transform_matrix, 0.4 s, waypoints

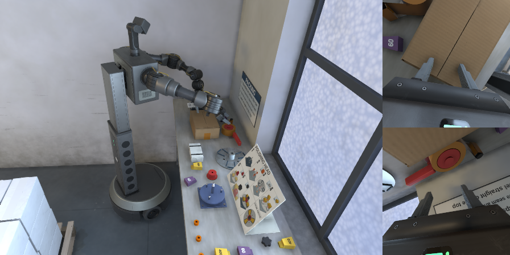R 581 -402 155, 71 -25 -66, 48 86 19, 70. L 510 -160 120, -3 -41 -91, -100 10 -1, 60. Base. Camera -540 -1591 1186, 46 68 -57, 85 -53 4
right matrix: -0.520 0.479 0.707 0.581 0.448 0.858 -0.251 -0.402 -0.727 0.186 -0.661 0.155; gripper: 0.070
left matrix: -0.090 -0.995 -0.033 0.510 -0.907 0.095 -0.410 -0.160 0.412 -0.007 -0.911 0.120; gripper: 0.060
base: 0.000 0.000 0.000

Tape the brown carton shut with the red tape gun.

right matrix: -0.178 0.646 0.743 0.624 0.666 0.634 -0.392 -0.428 -0.724 0.425 -0.543 0.144
left matrix: -0.086 -0.996 -0.039 0.507 -0.907 0.095 -0.409 -0.162 0.411 0.000 -0.911 0.116
